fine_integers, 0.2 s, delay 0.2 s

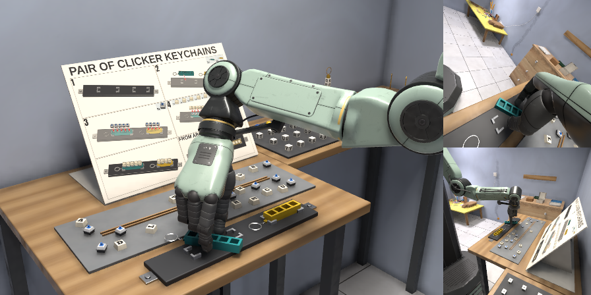R 477 294 33, 1 -1 -100, -60 80 -2, 18, tips 19 30 149, 20 81 150, 9 53 81, -14 49 73. Base. Camera -148 647 486, 80 -47 -38, -51 -86 0
47655,29352,3310,-9924,29758,-260,1799,1941,2992,14881,2006,8140,15022,854,5263,8096,-1358,4934,7289,0,0,0

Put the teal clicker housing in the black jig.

47657,29359,3502,-9664,29845,-262,1776,1948,3015,14881,1997,8104,15015,833,5226,8856,-1355,4866,7992,10,0,0
